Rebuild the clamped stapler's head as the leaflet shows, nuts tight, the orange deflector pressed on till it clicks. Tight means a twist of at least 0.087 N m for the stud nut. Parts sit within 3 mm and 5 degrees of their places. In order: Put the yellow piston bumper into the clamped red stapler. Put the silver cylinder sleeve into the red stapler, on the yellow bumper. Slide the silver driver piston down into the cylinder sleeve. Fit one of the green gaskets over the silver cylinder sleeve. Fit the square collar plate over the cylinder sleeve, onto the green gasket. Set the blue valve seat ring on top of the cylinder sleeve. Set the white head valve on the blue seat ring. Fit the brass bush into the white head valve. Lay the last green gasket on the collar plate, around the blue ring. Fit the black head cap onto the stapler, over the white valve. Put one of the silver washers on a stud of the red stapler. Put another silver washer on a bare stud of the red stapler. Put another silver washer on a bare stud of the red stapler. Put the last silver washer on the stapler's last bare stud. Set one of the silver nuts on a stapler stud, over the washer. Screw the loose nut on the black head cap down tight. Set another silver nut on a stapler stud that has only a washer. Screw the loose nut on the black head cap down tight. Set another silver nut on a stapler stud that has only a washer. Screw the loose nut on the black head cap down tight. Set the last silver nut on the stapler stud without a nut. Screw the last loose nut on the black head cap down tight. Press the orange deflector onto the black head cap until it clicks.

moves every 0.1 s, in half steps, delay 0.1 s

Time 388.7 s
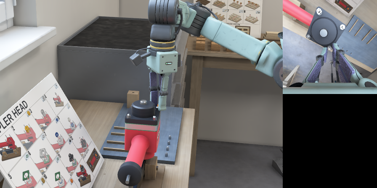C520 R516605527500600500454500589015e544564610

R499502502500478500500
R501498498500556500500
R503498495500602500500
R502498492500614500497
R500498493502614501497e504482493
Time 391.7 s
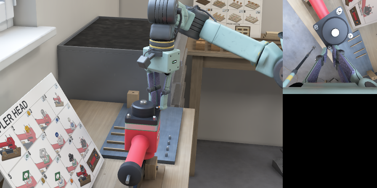C520 R516605527500600500424500565015e544567610

R502500497500580500500
R503500495500604500500
R502500492500612500500
R502500492500612500500e510472494
R500500493500592500510e500494496
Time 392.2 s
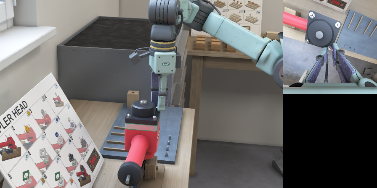C520 R516605526500600500492500600013e546559610

R500500500500524500504
R500500504500446500500
R500500507500398500500
R499500506500386500500
R496500507500390500500e492524502
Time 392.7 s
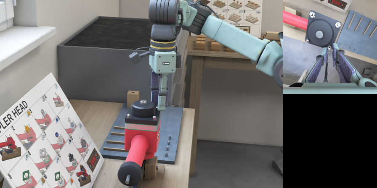C520 R516605527500600500472500596015e545563610

R497500505500408500494e501504503
R499500502500478500500
R502500497500556500500
R503500495500600500497
R501500494500612500500
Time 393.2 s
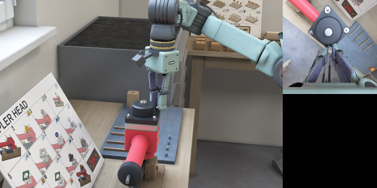C520 R516605527500600500454500589010e545563610

R500500493500610500497e508476493
R499500495500600500500e500494493
R498500496500564500500
R498500499500526500500
hold
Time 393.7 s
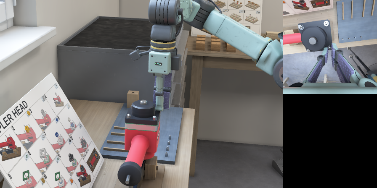C520 R516605525500600500530500595010e547558609

R499500502500500500500
R499500502500494500505
R500500504500458500500
R500500507500418500500
R500500507500394500500
R499500506502386501500
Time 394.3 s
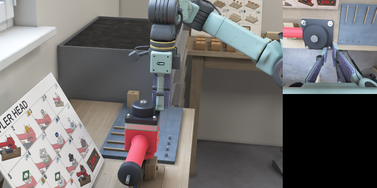C520 R516605526500600500503500600015e546560610

R497502505502388501500
R497500505500406500494e498508503
R499500502500480500500
R502500497500556500500
R503500495500600500497
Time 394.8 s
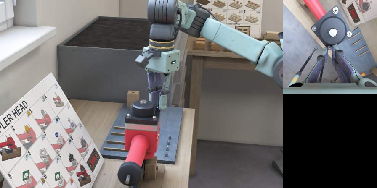C520 R516605527500600500433500574010e544564610

R501500494500614500500
R500500493500616500500e507478495
R499500495500594500505e500494496
R498500499500520500500
R500500504500446500500
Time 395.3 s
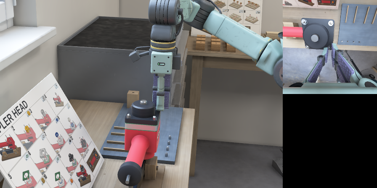C520 R516605526500600500518500598011e547558610

R500500507500400500500
R499500506500386500500
R499500506500386500500
R497500505500406500493e498510503
R499502502500470500500
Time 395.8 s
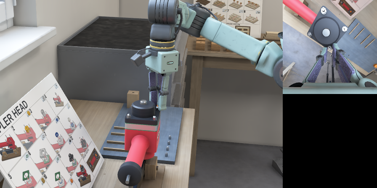C520 R516605527500600500445500584015e544566610

R501500498500538500500
R502500497500580500500
R501500494500590500500
R501500494502590501497
R500500496500578500500e503488495
